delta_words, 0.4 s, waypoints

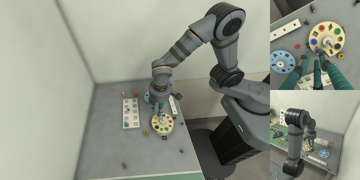R 75 620 391, -1 100 0, 36 0 -93, 28. Base. Camera 711, -7 74 67, 100 9 0

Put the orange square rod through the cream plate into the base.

R left 86 down 3 away 126 cw 3 open 7 B500500500
